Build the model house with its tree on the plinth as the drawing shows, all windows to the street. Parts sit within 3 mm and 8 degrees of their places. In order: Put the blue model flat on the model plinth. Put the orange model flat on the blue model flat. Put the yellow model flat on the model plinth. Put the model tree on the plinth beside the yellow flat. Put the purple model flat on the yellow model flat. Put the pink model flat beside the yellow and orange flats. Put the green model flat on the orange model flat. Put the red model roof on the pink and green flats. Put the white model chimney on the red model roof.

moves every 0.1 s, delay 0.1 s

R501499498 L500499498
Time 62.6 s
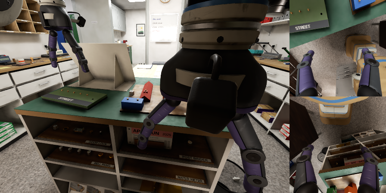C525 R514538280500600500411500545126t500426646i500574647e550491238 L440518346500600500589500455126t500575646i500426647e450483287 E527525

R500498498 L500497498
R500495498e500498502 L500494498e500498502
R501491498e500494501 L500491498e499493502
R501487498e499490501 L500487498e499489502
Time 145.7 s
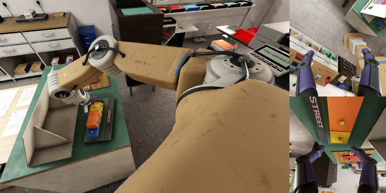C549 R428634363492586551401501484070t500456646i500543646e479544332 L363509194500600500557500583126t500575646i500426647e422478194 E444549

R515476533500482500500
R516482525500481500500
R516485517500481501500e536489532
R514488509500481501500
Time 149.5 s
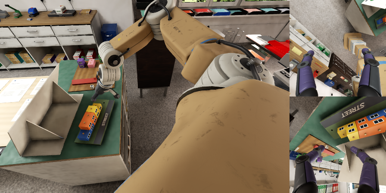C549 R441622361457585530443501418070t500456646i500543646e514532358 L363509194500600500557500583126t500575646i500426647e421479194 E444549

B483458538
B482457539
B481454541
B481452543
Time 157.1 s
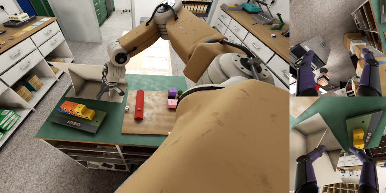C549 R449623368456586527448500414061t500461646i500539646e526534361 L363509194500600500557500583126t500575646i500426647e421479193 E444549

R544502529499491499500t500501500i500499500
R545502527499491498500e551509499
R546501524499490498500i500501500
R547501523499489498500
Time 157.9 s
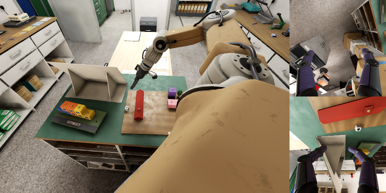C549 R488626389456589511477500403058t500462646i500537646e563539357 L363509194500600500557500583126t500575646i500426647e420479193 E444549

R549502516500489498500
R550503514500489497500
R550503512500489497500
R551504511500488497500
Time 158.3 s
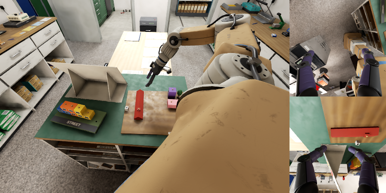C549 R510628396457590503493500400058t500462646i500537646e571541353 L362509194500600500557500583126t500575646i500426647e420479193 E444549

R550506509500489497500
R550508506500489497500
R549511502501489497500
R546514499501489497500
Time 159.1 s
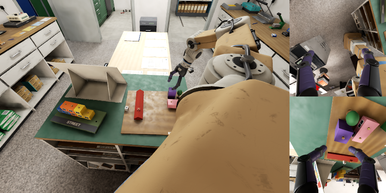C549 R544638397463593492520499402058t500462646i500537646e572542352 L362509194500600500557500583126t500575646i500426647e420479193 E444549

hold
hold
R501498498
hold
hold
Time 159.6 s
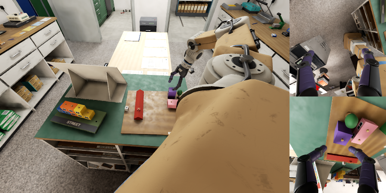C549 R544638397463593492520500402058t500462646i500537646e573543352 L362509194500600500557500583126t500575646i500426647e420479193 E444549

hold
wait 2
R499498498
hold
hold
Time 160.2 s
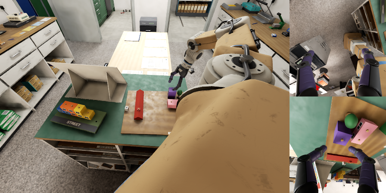C549 R544638397463593492519500402058t500462646i500537646e573543352 L362509194500600500557500583126t500575646i500426647e420479193 E444549

hold
R509496495
R518495492501501500500
R525494489501502500500
R528495488500502500500
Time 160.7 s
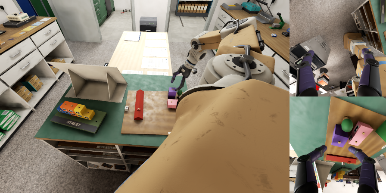C549 R551637394463593494518500402058t500462646i500537646e578542349 L362509194500600500557500583126t500575646i500426647e420479193 E444549

R524498489500502500500
R517502492500502500500
R509502495
R504500497
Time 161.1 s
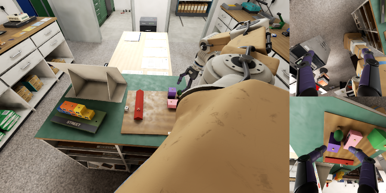C549 R558638391463593494515500401058t500462646i500537646e582542346 L362509194500600500557500582126t500575646i500426647e419479193 E444549

hold
hold
hold
R502506499t500505500i500495500
R503514499
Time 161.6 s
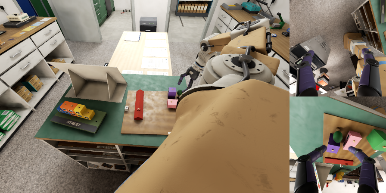C549 R559638391463593494515500401058t500462646i500537646e581542346 L362509194500600500557500583126t500575646i500426647e420479193 E444549

R502517499t500505500i500495500
R501517499t500501500i500498500
R501516499501501500500t500506499i500492499
R501515498t500501500i500499500
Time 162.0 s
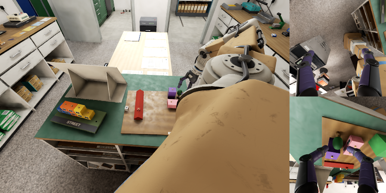C549 R559646392463593494516500401048t500467646i500532647e577544349 L362509194500600500557500582126t500575646i500426647e420479193 E444549

R500509497t500507499i500490498
R500502498t500499500i500501500
hold
R500498499500500500500i500504501
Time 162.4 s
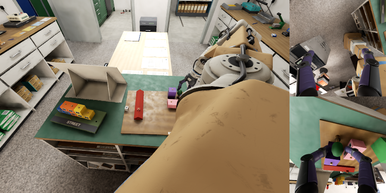C549 R559650391463593495515500401038t500471645i500526646e576545350 L362509194500600500557500583126t500575646i500426647e420479193 E444549

R500498499
hold
hold
R499498498
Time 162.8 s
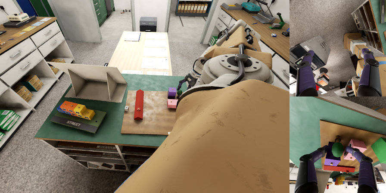C549 R559651392463593494515500401043t500469646i500529646e575545350 L362509194500600500557500583126t500575646i500426647e420479193 E444549

R498498498
hold
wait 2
Rt500504500i500495500
hold
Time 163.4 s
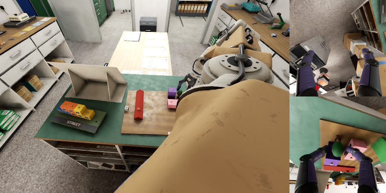C549 R559651392463593494515500401041t500470646i500528646e575545350 L362509194500600500557500583126t500575646i500426647e420479193 E444549

Rt500504500i500495500
Rt500504500i500495500
Rt500504500i500495500
Rt500504500i500495500
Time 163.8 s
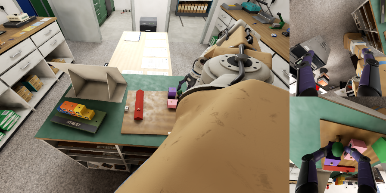C549 R559651392463593494515500401030t500476646i500522647e575545350 L362509194500600500557500583126t500575646i500426647e420479193 E444549

Rt500499500i500499500
Rt500505499i500491497
Rt500512496i500482493
Rt500517494i500477490
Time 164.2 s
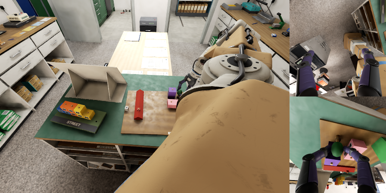C549 R559651392463593494515500401027t500477646i500520646e575545350 L362509194500600500557500583126t500575646i500426647e420479193 E444549

R500490498i500478491
R500477499i500477491
R500463501500502500500e515489491
R499452504499505500500
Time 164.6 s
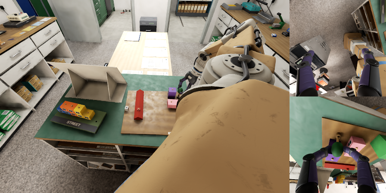C549 R559642392463593496513501401026t500477645i500520646e580542347 L362509194500600500557500583126t500575646i500426647e420479193 E444549

R491448500498508501500
R478451492497511503500
R468462485497511502500
R458474481497509502500
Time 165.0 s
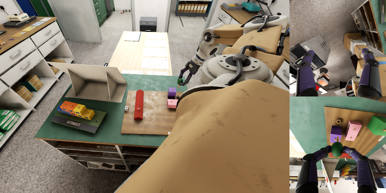C549 R551623390461592499499498400026t500477645i500520646e588538340 L362509194500600500557500583126t500575646i500426647e419479193 E444549

R451484481497507502500
R449492484497505502500
R447496486498503502500
R447498487498502501500
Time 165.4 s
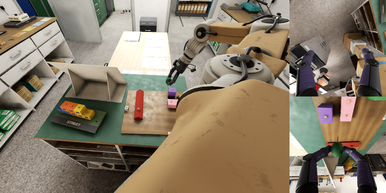C549 R529619384459591499490495401026t500477645i500520646e587539341 L362509194500600500557500582126t500575646i500426647e420479194 E444549

R446500488499502501500
R447502489500502501500
R447503488500503500500
R448504486500503500500
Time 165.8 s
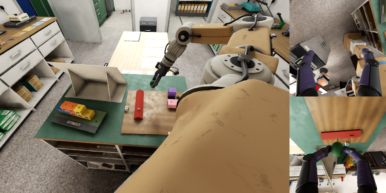C549 R505621380459591499487494401026t500477645i500520646e577539350 L362509194500600500557500582126t500575646i500426647e420479193 E444549

R448506484501504500500
R448507483501505500500
R449507481501507499500e457502518
R451508480502508499500e453502515
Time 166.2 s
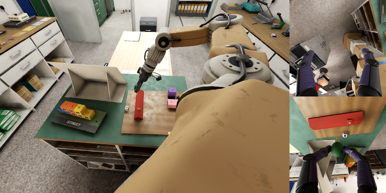C549 R483625373461592503479494402026t500477645i500520646e560541358 L362509194500600500557500582126t500575646i500426647e420479193 E444549

R451508478502508499500e450503512
R453510476501509499500
R453511474502510499500
R455512472502510499500
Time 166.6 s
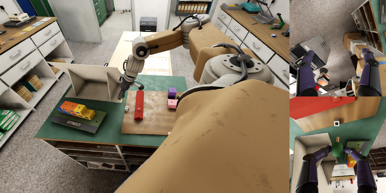C549 R462630364463593510466497406026t500477645i500520646e538544362 L363509194500600500557500582126t500575646i500426647e421479193 E444549

R455512470502511500500
R457513470501511500500
R457514468501511499500e437510481
R459514468502510499500
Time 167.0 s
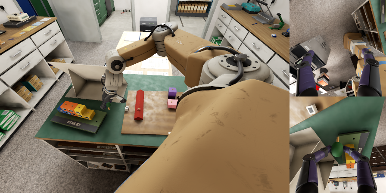C549 R443637351467593517451499413026t500477645i500520646e512549357 L363509194500600500557500582126t500575646i500426647e421479193 E444549

R463513470502508500500
R469512472501506500500
R481508481500504500500
R493503491
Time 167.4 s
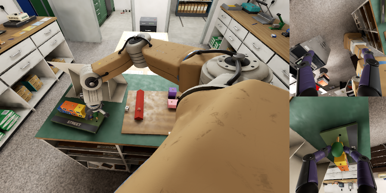C549 R430642341470593522443501418026t500477645i500520646e496553347 L363509194500600500557500583126t500575646i500426647e422478194 E444549

R499500498
R501499500t500516494i500478492
hold
hold
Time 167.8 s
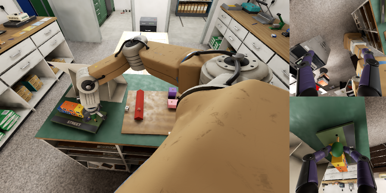C549 R429643340470593521443500418026t500478645i500520646e495554346 L363509194500600500557500583126t500575646i500426647e421479194 E444549

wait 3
R502499500
R503499501
hold
hold
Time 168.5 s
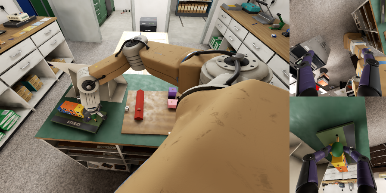C549 R429643341469593521443500418026t500478645i500520646e495554347 L363509194500600500557500583126t500575646i500426647e421479194 E444549

R501498499
R501499500
R499505503501501500500
R497512505
R498514504501500499500
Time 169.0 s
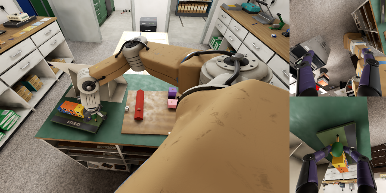C549 R428646342470593522442501418026t500478645i500520646e494556345 L363509194500600500557500583126t500575646i500426647e421479194 E444549

R500512501
R502510500
R502508500500500501500
R502504500
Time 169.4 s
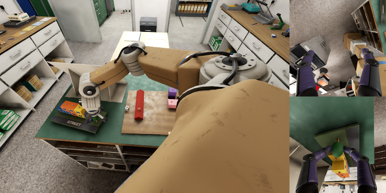C549 R428650342470593523443502418025t500478645i500520646e494558344 L363509194500600500557500583126t500575646i500426647e421478194 E444549

R502502499
hold
hold
R501499500
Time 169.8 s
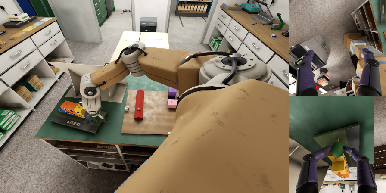C549 R428651342470593523443501418025t500478645i500520646e494559344 L363509194500600500557500583126t500575646i500426647e421479194 E444549

hold
hold
hold
hold
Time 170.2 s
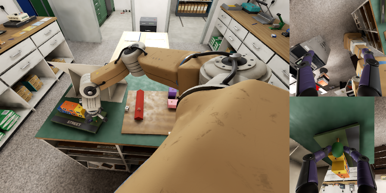C549 R428650342470593523443501418025t500478645i500520646e494559344 L363509194500600500557500583126t500575646i500426647e421479194 E444549

R501498500
hold
R501499500
hold
Rt500512497i500482494
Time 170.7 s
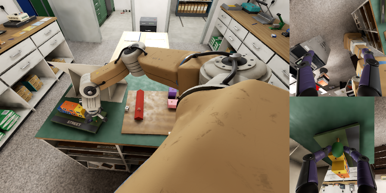C549 R428650342470593522443501418025t500478645i500520646e494558344 L363509194500600500557500583126t500575646i500426647e421479194 E444549

R502500499t500504499i500494498
R502502499t500499500i500501500
Rt500497500i500503500
Rt500495500i500505500
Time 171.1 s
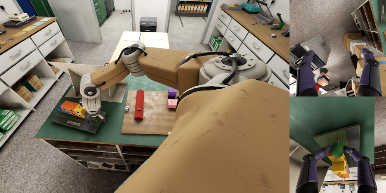C549 R428651342470593523443501418030t500476645i500522646e494559344 L363509194500600500557500582126t500575646i500426647e421479194 E444549

Rt500488500i500513500
Rt500492500i500510500
hold
hold
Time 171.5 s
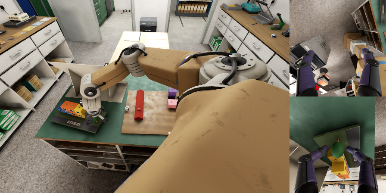C549 R428651342470593523443501418050t500466646i500533646e494559344 L363509194500600500557500583126t500575646i500426647e421479194 E444549

hold
hold
hold
R501496500
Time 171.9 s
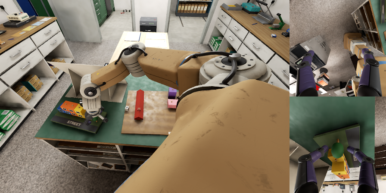C549 R428651342470593523443501418050t500466646i500533646e494559344 L363509194500600500557500582126t500575646i500426647e421479194 E444549

R502490500
R502483500
R501480500
R501481499
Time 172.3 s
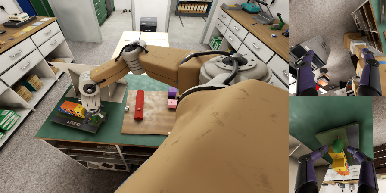C549 R428646342470593523443501418050t500466646i500533646e494556345 L363509194500600500557500583126t500575646i500426647e421479194 E444549

R501487499
R501493500
hold
hold
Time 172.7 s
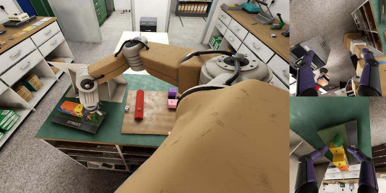C549 R428642342470593523443501418050t500466646i500533646e495554346 L363509194500600500557500583126t500575646i500426647e421479194 E444549

hold
R507489502500503500500t500488500i500512500
R515479505500506501500
R528477511501509501500
R539479516501511501500t500497500
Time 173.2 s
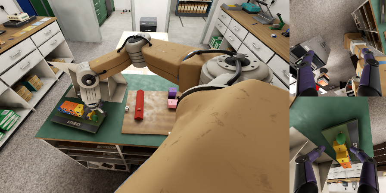C549 R434636345471592525436501423072t500455646i500544647e499551350 L363509194500600500557500583126t500575646i500426647e421478194 E444549

R545482519501513501500
R546486520501513501500e530487517
R548489521501512500500e530482515
R548491520501512500500e532484514
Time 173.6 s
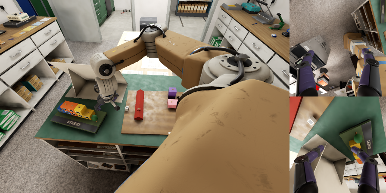C549 R453630354474591532423501436074t500454646i500545646e513545357 L363509194500600500556500583126t500575646i500426647e421479193 E444549

R547493519501512500500e531487510
R548494520501512500500e535489510
R548495520501511500500e538493507
R547496519501511500500
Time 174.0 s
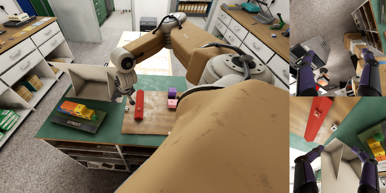C549 R474628362479591537414501450074t500454646i500545646e529541361 L363509194500600500557500582126t500575646i500426647e421479193 E444549

R548497520502511501500
R548498520502511501500
R548499520501511500500
R547499520501511500500
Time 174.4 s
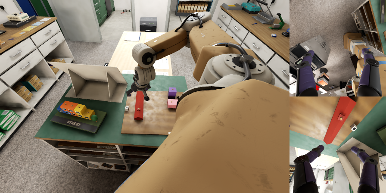C549 R494627372484590542406500465074t500454646i500545646e550541361 L363509194500600500557500583126t500575646i500426647e421479193 E444549

R547500519502511500500
R547502519502511500500
R547503520502511500500
R546503520502511500500
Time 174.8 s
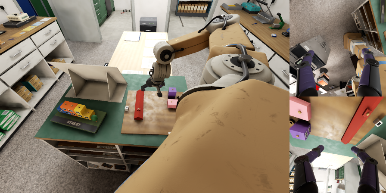C549 R515628381491589546402500481074t500454646i500545646e569541354 L363509194500600500557500583126t500575646i500426647e420479193 E444549

R546505519502511500500
R546507519502511500500
R545509518502511501500
R543511517502511501500
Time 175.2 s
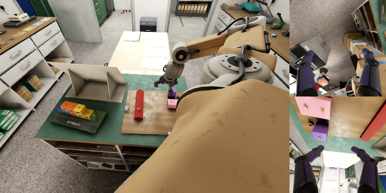C549 R534632390499588548400500497074t500454646i500545646e581540347 L362509194500600500557500583126t500575646i500426647e420479193 E444549

R536512514502510500500
R526512509501507500500
R514507505501504500500
hold
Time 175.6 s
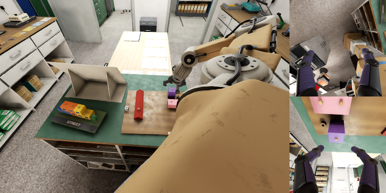C549 R546637395504587550400500508074t500454646i500545646e584540345 L362509194500600500557500582126t500575646i500426647e420479193 E444549

R501499499
hold
hold
hold
hold
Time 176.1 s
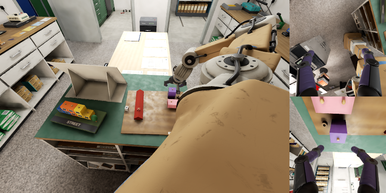C549 R546638395504587550400500508074t500454646i500545646e584540345 L362509194500600500557500583126t500575646i500426647e420479193 E444549

R500498498
R499498497
hold
R499498498
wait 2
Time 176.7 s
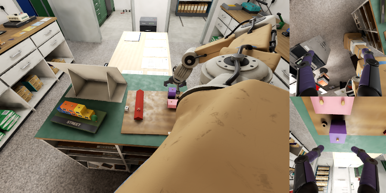C549 R546638394504587550400500508074t500454646i500545646e584540345 L362509194500600500557500583126t500575646i500426647e420479193 E444549

R501506497t500506500i500495500
R501513496
R501517496t500505500i500495500
R500517497t500501500
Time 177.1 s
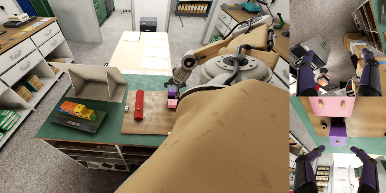C549 R546642394504587550400500508065t500459646i500541646e581541347 L362509194500600500557500583126t500575646i500426647e420479194 E444549

R501517498t500507500i500489499
R501516498t500503500i500495500
R500510498500500501500t500510499i500486498
Rt500498500i500504500
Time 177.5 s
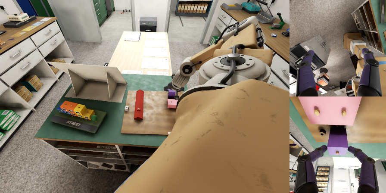C549 R546650393505587550400500508053t500464646i500534646e577543350 L362509194500600500557500582126t500575646i500426647e420479193 E444549

hold
Rt500494501i500508501
Rt500498501
R500499499t500499500
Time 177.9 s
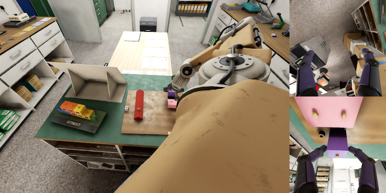C549 R546650393504587550400500508059t500462646i500537646e577543350 L362509194500600500557500583126t500575646i500426647e420479193 E444549

Rt500505500i500495500
hold
Rt500505500i500495500
Rt500505500i500495500
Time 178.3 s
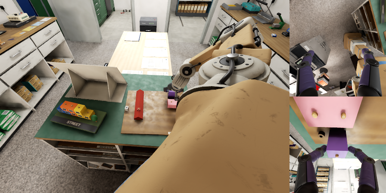C549 R546650393504587550400500508052t500466646i500534646e577543350 L362509194500600500557500582126t500575646i500426647e420479193 E444549

Rt500505500i500495500
Rt500506500i500495500
Rt500502500i500499500
Rt500507498i500489498
